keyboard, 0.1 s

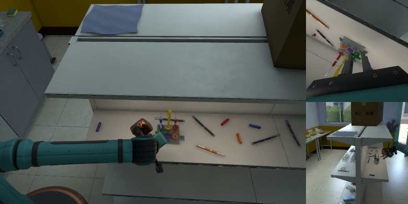R -7 839 524, 23 77 60, -79 50 -34, 24. Base. Camera 923, -3 74 67, 100 4 0

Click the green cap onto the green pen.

> a10 f7 w8 k6 q5 l2
